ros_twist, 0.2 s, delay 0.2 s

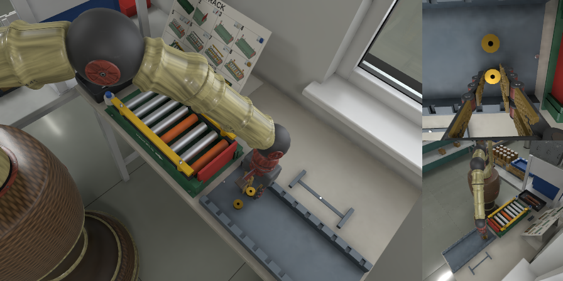R 477 -535 826, 0 1 -100, 18 98 1, 27. Camera 58 -618 1694, 48 27 -84, 57 -82 6

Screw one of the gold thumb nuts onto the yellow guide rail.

twist: {linear: {x: -0.003, y: 0.004, z: 0.195}, angular: {x: 0.00, y: 0.00, z: 0.07}}
gripper: {position: 0.025}
